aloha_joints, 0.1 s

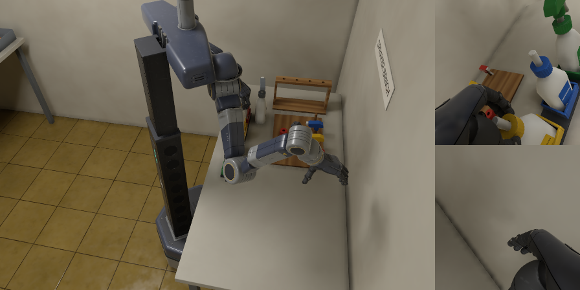R joints 98 52 -25 93 56 -108 -29, 262 -601 412, 0 0 -100, 97 -25 0, 96, tips 15 -12 123, 21 106 124, 4 106 125, -13 107 122, -28 104 102. L joints 74 61 -127 123 49 -43 -7, 294 91 198, 0 1 -100, -39 92 0, 31, tips 16 -24 124, 24 -70 125, 6 -71 125, -10 -41 64, -21 -40 58. Torso joints 701. Base. Camera -326 -1173 1331, 26 66 -71, 92 -39 -3
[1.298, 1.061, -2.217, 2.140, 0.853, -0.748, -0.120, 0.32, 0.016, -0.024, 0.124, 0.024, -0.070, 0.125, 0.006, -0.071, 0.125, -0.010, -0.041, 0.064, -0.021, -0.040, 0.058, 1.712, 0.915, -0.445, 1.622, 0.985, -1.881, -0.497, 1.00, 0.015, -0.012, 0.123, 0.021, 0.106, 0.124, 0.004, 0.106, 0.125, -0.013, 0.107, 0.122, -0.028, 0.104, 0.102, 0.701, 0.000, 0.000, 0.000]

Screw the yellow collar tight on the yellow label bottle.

[1.239, 1.124, -2.207, 2.110, 0.985, -0.692, -0.229, 0.16, 0.019, -0.058, 0.111, 0.022, -0.051, 0.120, 0.006, -0.051, 0.118, -0.010, -0.041, 0.061, -0.021, -0.040, 0.056, 1.712, 0.915, -0.445, 1.621, 0.985, -1.880, -0.497, 1.00, 0.015, -0.012, 0.123, 0.021, 0.106, 0.124, 0.004, 0.106, 0.125, -0.013, 0.107, 0.122, -0.028, 0.104, 0.102, 0.701, 0.000, 0.000, 0.000]
